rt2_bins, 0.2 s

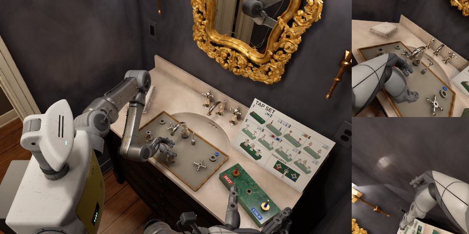R 583 -145 688, 50 86 -13, 86 -51 -3, 104, tips 9 -10 133, 25 112 135, 7 113 135, -11 113 131. L 377 414 110, 79 5 -61, 24 -94 23, 57, tips 13 -14 134, 26 -88 135, 7 -87 135, -11 -43 71. Base. Camera 402 -435 1288, -1 67 -74, 100 0 -1

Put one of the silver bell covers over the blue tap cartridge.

0 128 128 128 128 128 128 0 128 128 128 128 128 128 128 128 128 128 128 128 109 135 121 141 126 102 115 128 128 128 128 128 128 128 128 128 128 128 128 128 128 128
